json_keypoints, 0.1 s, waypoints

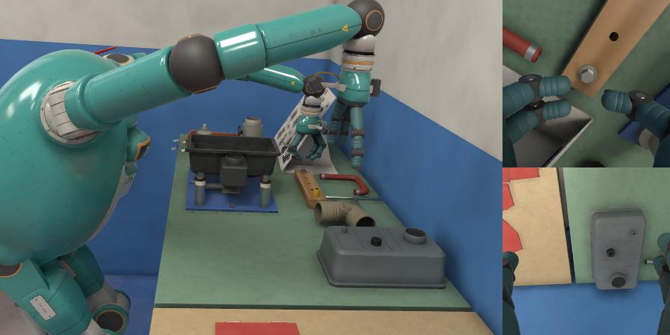R 589 -362 302, 0 0 -100, 0 100 0, 126, tips 0 -75 146, 12 74 147, -12 74 147. L 652 282 70, -1 0 -100, -86 -51 1, 25, tips 0 22 129, 12 -21 131, -12 -20 131. Base. Camera 316 -1290 572, 10 94 -32, 99 -8 7
{"right": {"points": [588.9, -362.1, 421.7, 588.9, -435.4, 301.9, 589.0, -289.3, 301.5], "thumb": [0.0, -74.9, 145.6], "index": [11.5, 73.7, 146.7], "middle": [-11.5, 73.7, 146.7]}, "left": {"points": [652.7, 282.7, 190.4, 632.3, 271.0, 70.6, 671.1, 294.0, 70.2], "thumb": [0.0, 21.6, 129.1], "index": [11.5, -20.7, 130.9], "middle": [-11.5, -20.5, 130.7]}, "base": [0.0, 0.0, 0.000]}

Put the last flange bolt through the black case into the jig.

{"right": {"points": [589.3, -362.7, 422.1, 589.2, -435.6, 302.1, 589.5, -289.5, 302.2], "index": [11.5, 73.6, 146.8], "middle": [-11.5, 73.6, 146.8]}, "left": {"points": [652.2, 283.2, 188.5, 632.7, 271.5, 68.6, 671.4, 294.5, 68.5], "thumb": [0.0, 21.5, 129.1], "index": [11.5, -20.8, 130.8], "middle": [-11.5, -20.6, 130.6]}, "base": [-0.2, -0.1, 0.000]}
